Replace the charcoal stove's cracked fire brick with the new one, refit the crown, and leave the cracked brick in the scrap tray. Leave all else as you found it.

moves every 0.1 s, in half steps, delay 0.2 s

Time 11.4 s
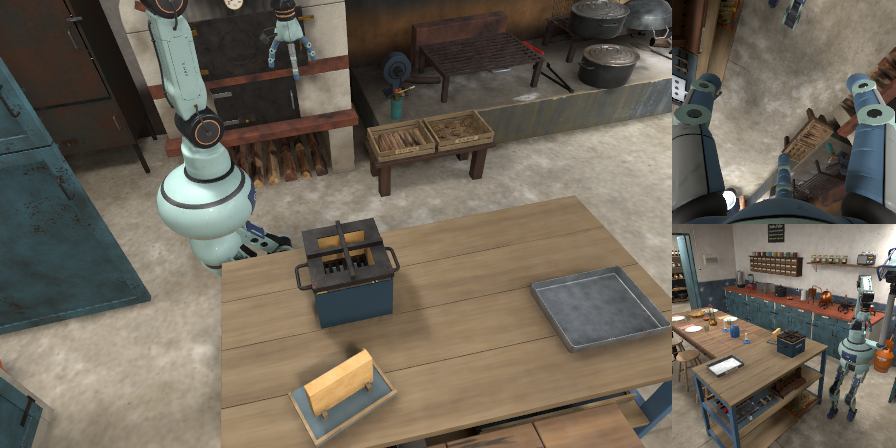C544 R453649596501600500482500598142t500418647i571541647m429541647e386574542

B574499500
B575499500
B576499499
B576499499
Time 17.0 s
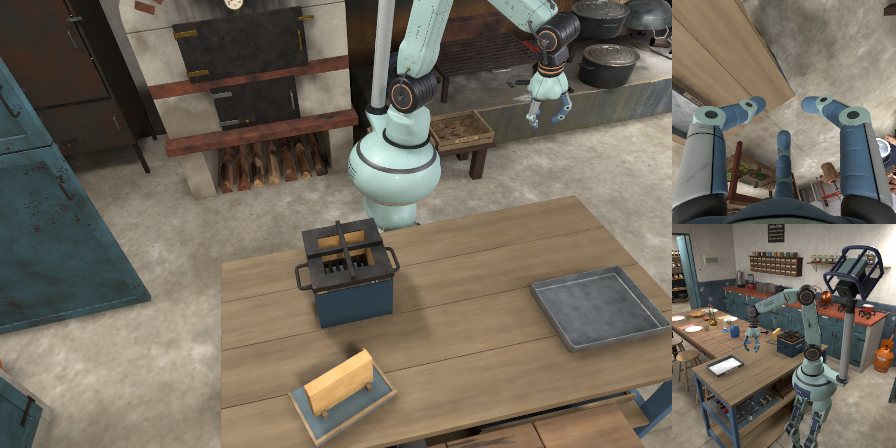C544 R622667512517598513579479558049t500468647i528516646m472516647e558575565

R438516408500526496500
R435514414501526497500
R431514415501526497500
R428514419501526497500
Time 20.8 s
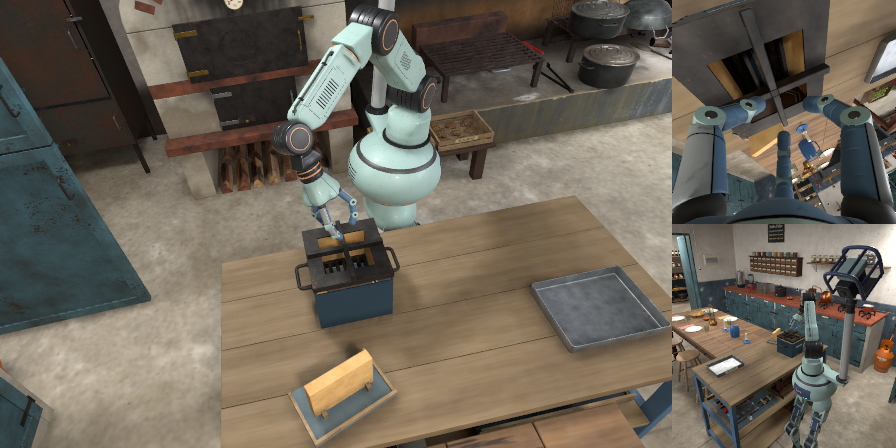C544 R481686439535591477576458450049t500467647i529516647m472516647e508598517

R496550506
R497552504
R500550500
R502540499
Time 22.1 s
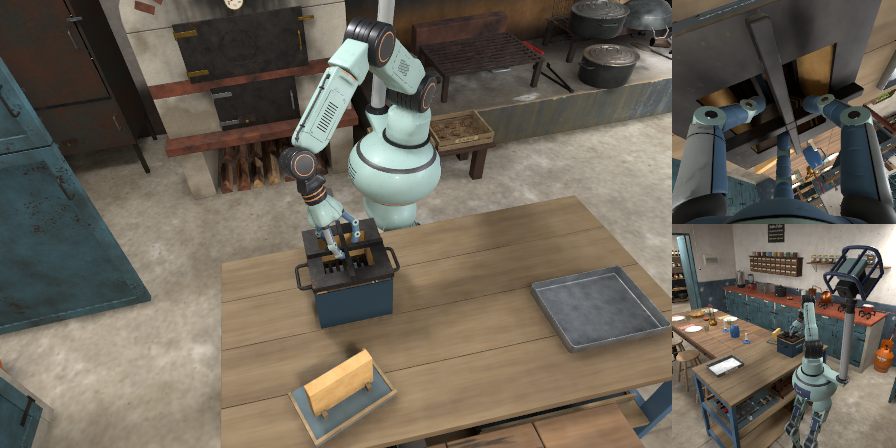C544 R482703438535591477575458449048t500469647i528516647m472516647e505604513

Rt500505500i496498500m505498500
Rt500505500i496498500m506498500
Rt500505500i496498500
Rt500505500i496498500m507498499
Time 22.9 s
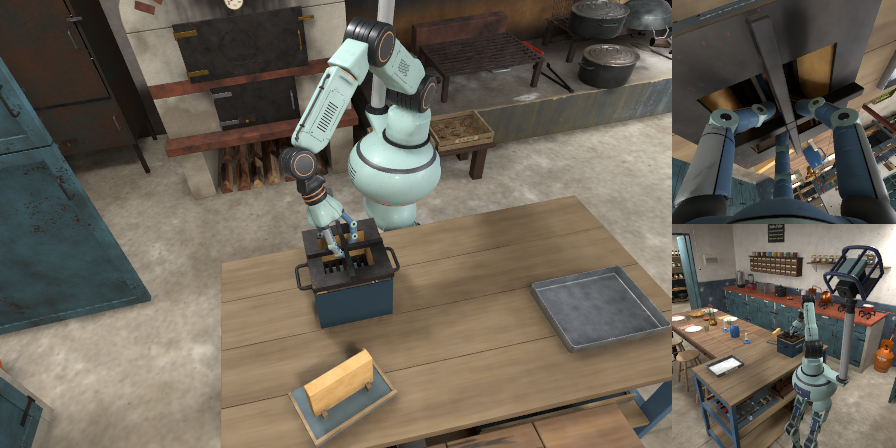C544 R482703439535591477575458449027t500482647i520511647m478510647e505603513

Rt500505500i494497499m508499499
Rt500503500i493498499m508499499
Rt500500499m508499499
Rt500506497i491497496m511497496
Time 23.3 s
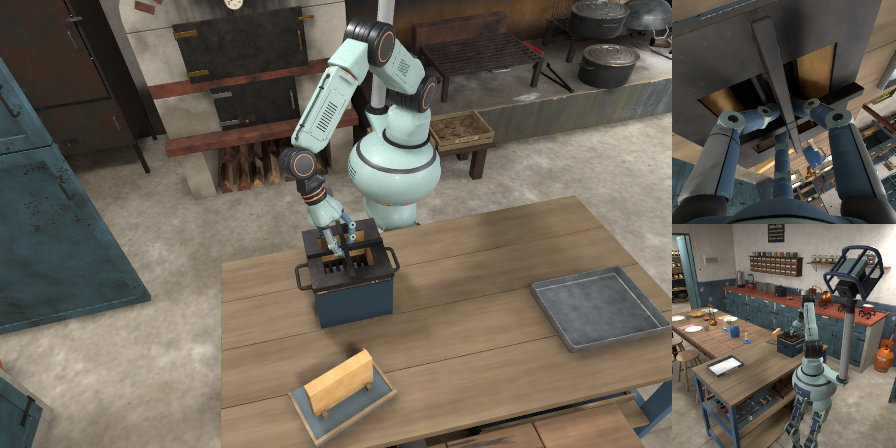C544 R482703439535591477575458449020t500486647i517507648m480508648e505603513

Rt500517491i479490487m524490487
Rt500525485i468484476m534485475
Rt500525484i466483473m536484473
Rt500523485i465484473
Ri466484474
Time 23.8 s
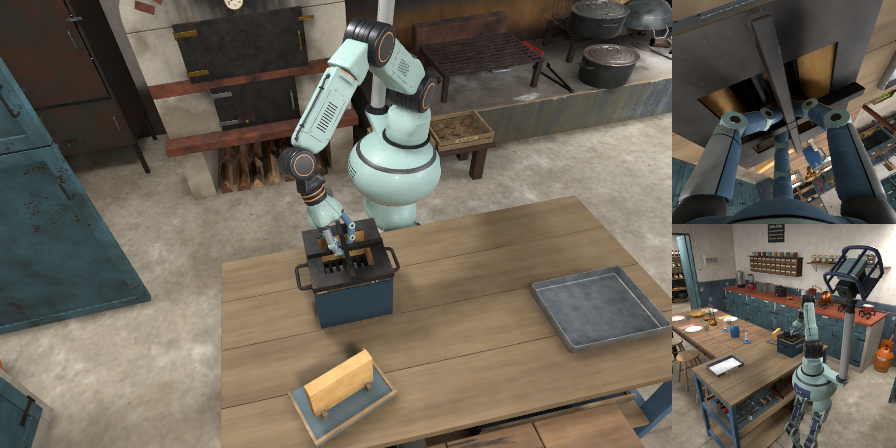C544 R481703438535591477575458449014t500491645i516506647m482506647e505604513

Rt500522486
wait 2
R504488503
R505474502i465485474m535485474
R505448497
R511428495
R538428486t500524484i466484474m534485474
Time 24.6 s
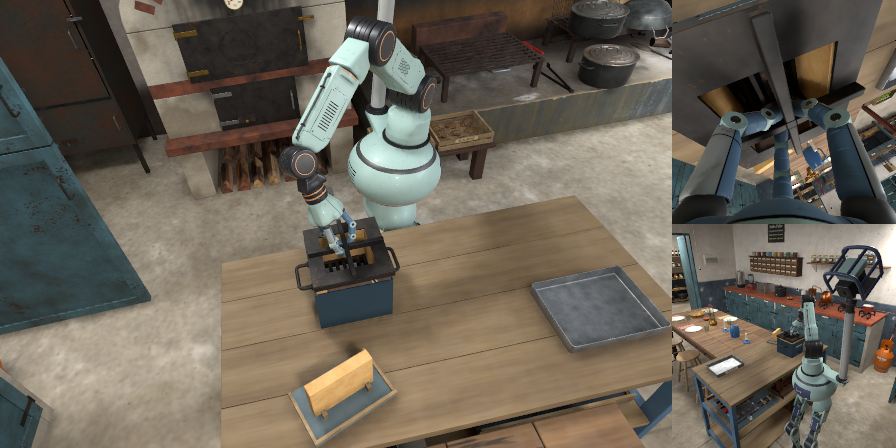C544 R482699438535591477575458449014t500490645i516505647m483505647e507602514

R566450475
R585474464
R592488461
R593492462
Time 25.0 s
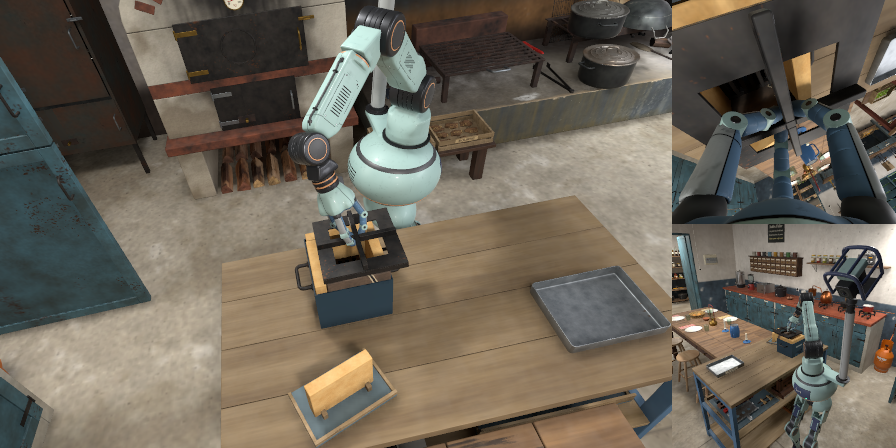C544 R495691433535591477575458449014t500491645i516505647m483505647e514598514

R593490462
R593490462
R593490462
R591490463
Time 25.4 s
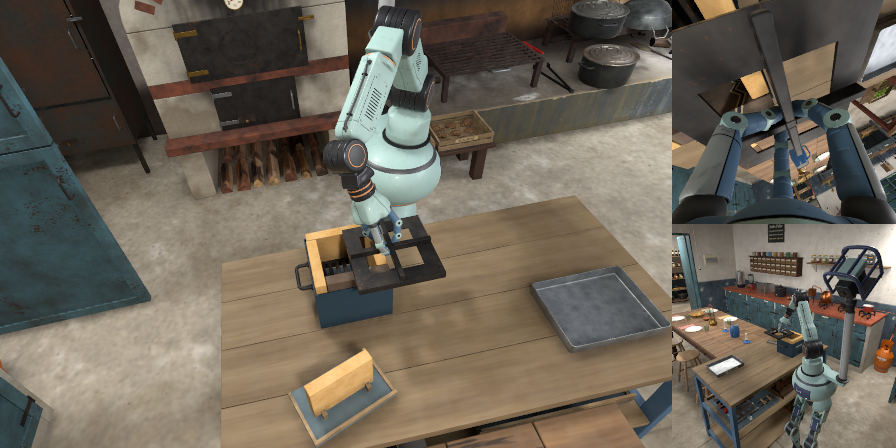C544 R515691424535591477575459449014t500491645i516505647m483505647e524598511

R589492464
R589502464
R589512464497500499500
R584526467
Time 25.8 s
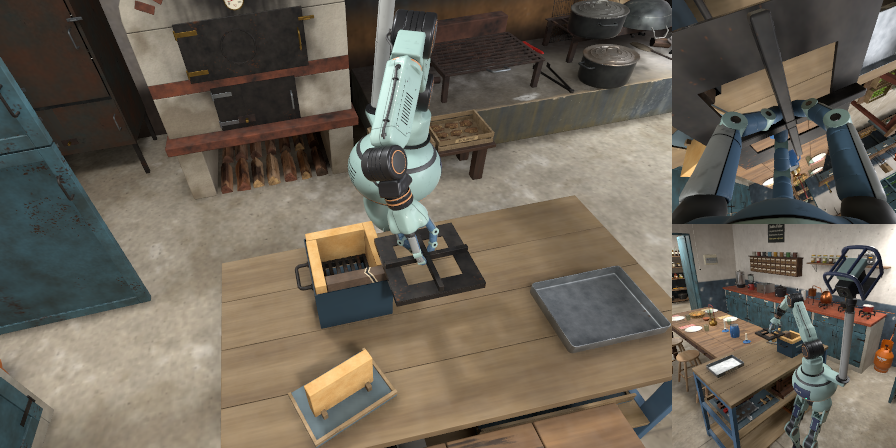C544 R535692416535591477575459449014t500491645i516505647m483505647e533600507

R578538469
R569552474
R560564478
R547574482
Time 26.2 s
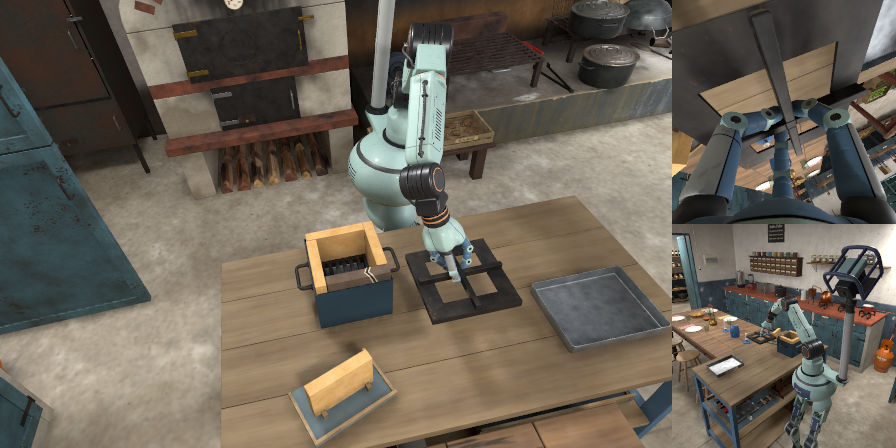C544 R553702409535591477575458449014t500491645i516506647m483505647e541606500

R536580487
R519584493
R506588499
R499582503
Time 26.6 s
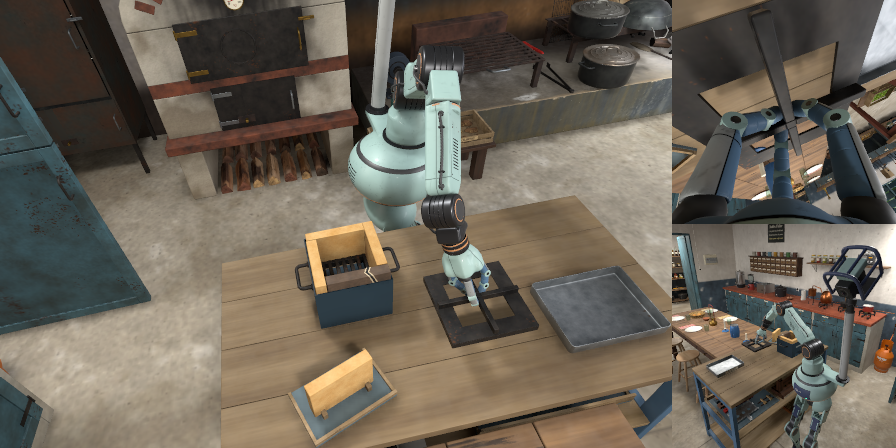C544 R562722405535591477575458449013t500491645i516506647m483505647e545617492

R497574504
R496552502
R495534504
R495516503
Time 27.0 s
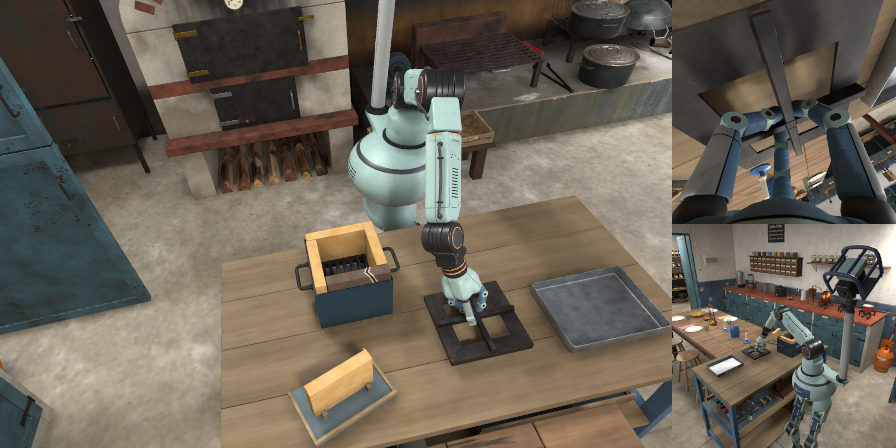C544 R562739405535591477575458449014t500491645i516505647m483505647e545628486

R497510504
hold
hold
R499504503t500517489i473487482m527488482
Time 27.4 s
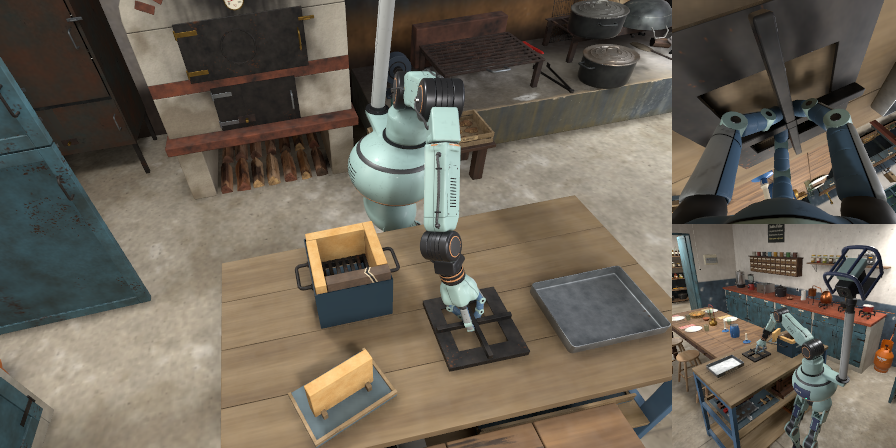C544 R562743405535591477575458449013t500491645i516506647m483505647e545630485

Rt500506497i490495495m510496495
R499504503500500500500t500499500i501500500m499500500
Rt500496500i503501500m497501500
Rt500494501i504501500m496501500
R500502500t500483501i509506499m491506499
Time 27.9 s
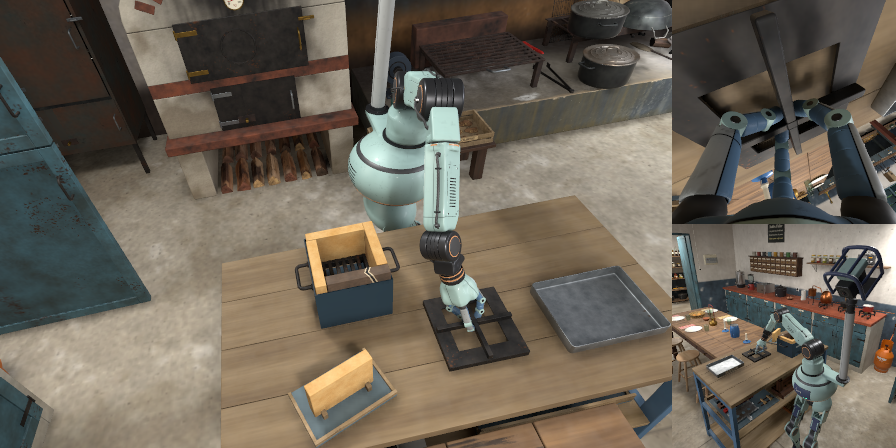C544 R562743405535591476575458449017t500490645i518508647m481507647e545630485

Rt500484501i507506499m493507499
Rt500490501i503504500m498505500
Ri499502500m502502500
R499500503
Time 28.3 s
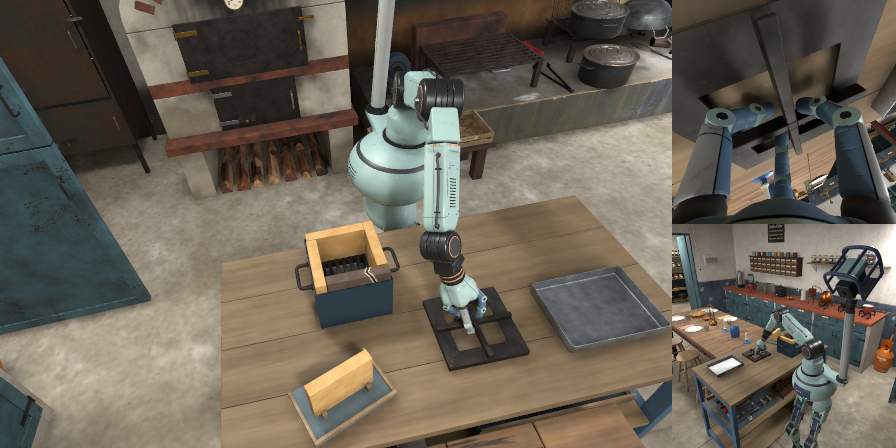C544 R562743405535591476575458449039t500474646i525513646m474513646e545630485

R495500504
R495500503
R495500503
hold
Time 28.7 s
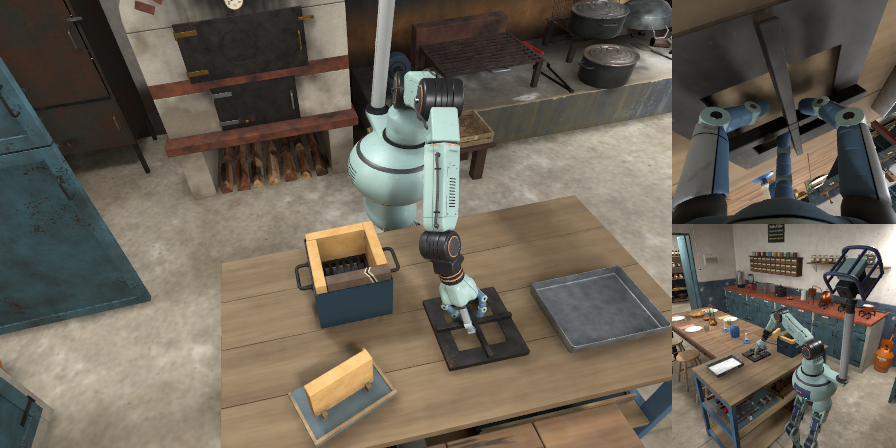C544 R561743405535591476575458449039t500473646i524514646m476514646e545630485

hold
hold
R500490500t500488500i510506500m490506500
R500476500
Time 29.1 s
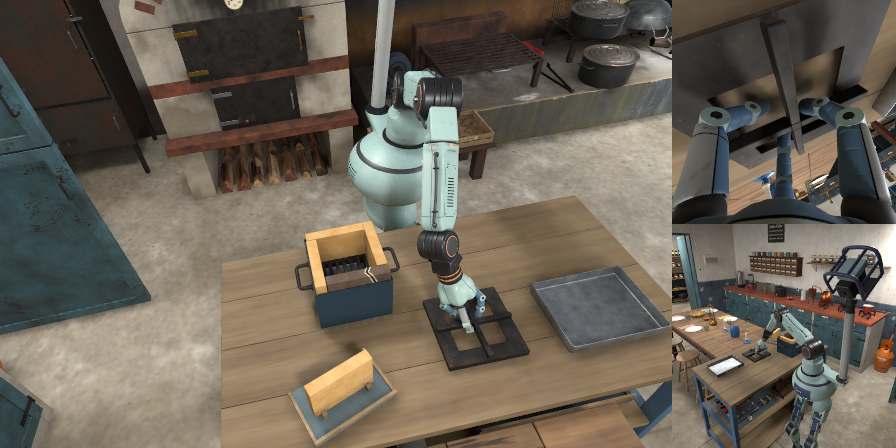C544 R561743406535591476575458449039t500473646i524514646m476514646e544630485

R497454499500502500500t500491500
R491436495501504502500
R476420487504508503500
R463414478504512505500
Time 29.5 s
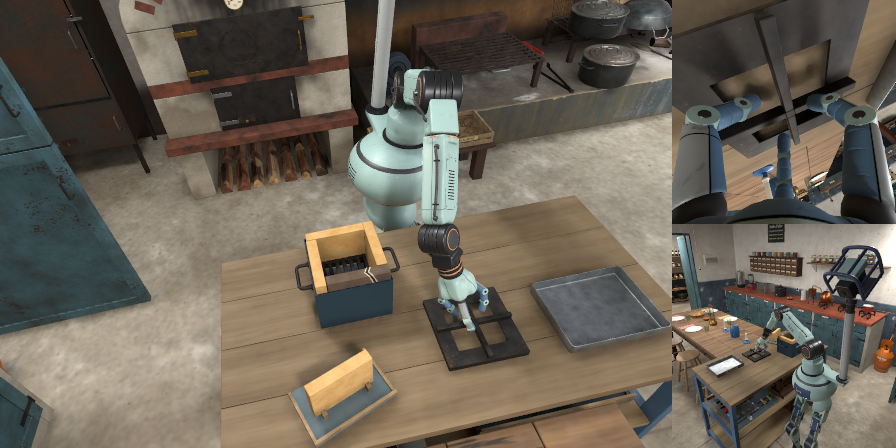C544 R560734405534591476575458448061t500461647i533519647m467519647e544624488

R457412474505514506500
R454410473506514508500
R451412477506516508500
R443414483506518508500
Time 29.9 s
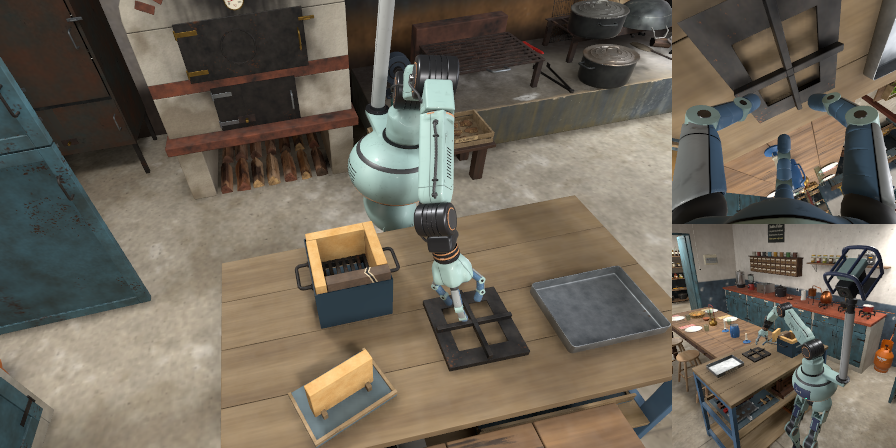C544 R551715400528593476571464440062t500461647i534520647m466519646e541618492

R434426492509522509500
R422434499511526510500
R415448512513528509500
R411464522513530509500
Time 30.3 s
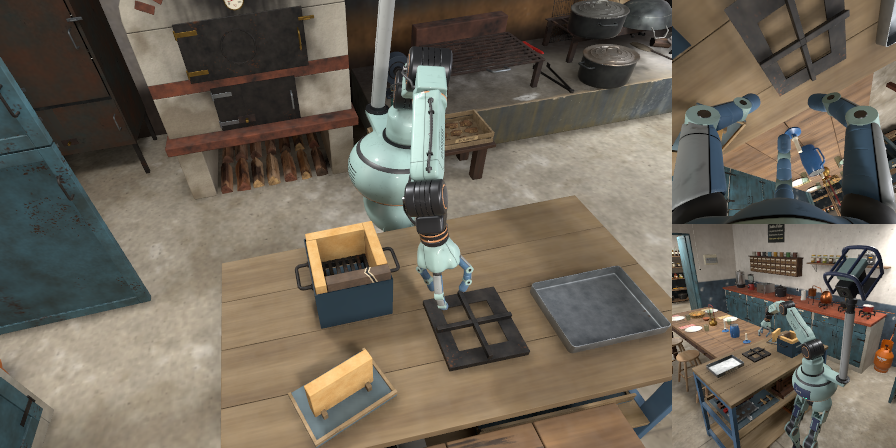C544 R536699398518596479562472427062t500461647i534520647m466519646e537615494

R406480531514532511500
R405490538516532510500
R406496540515530508500
R408500539517530507500
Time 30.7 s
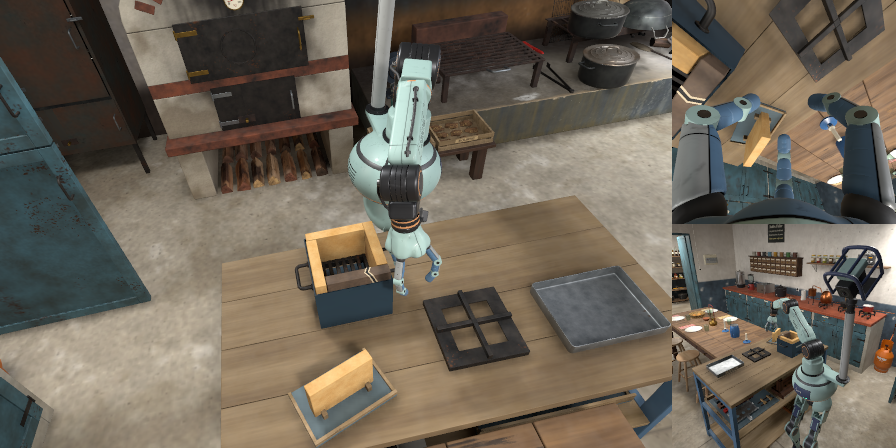C544 R516693405507599486545484412062t500461647i534520647m466519646e531613496

R414500539516528506500
R427500533513524505500
R447502523511518504500
R465500515506512504500
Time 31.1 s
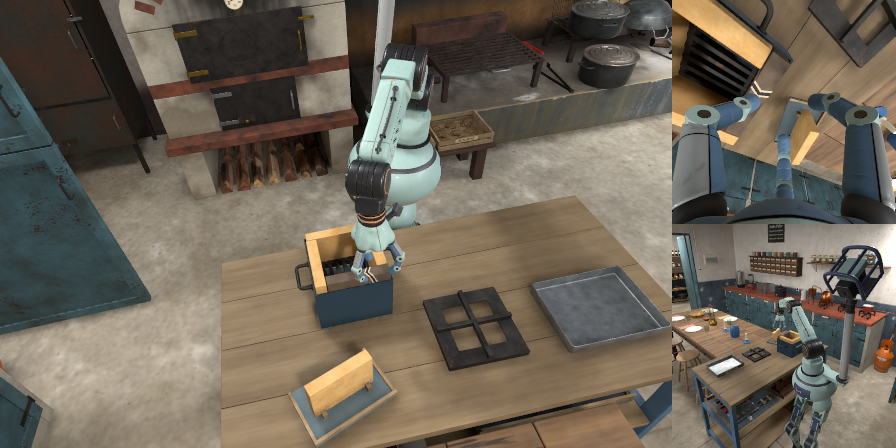C544 R497693413501600496526496404062t500461647i534520647m466519646e523614496

R478500510504506503500
R487500506503504501500
R495500503
R496500502
